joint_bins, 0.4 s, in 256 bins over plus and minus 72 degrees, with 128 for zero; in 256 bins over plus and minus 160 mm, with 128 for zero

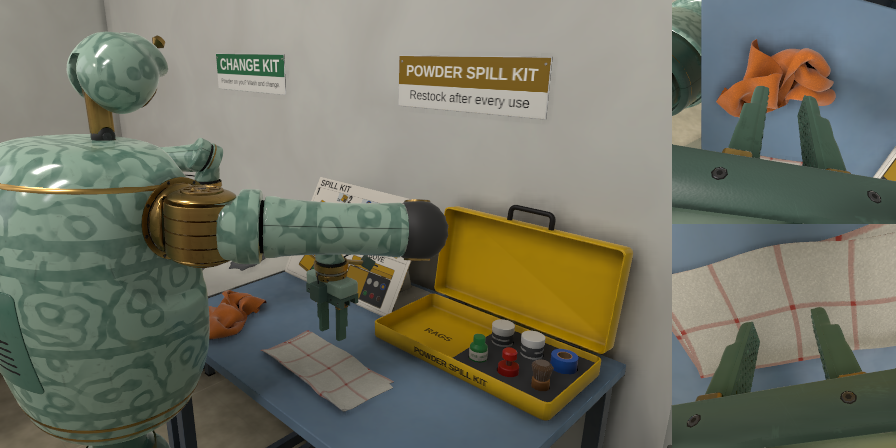R joints 91 48 -108 120 -129 88 59, 382 -202 85, 0 0 -100, -19 -98 1, 44. L joints 85 48 -80 122 126 -118 14, 392 188 190, 0 0 -100, 99 -15 0, 26. Torso joints 377. Base. Camera -406 -864 653, 73 60 -31, 63 -78 -2

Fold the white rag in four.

123 126 127 124 126 124 129 107 128 128 128 128 128 128 128 60 128 128 128 128
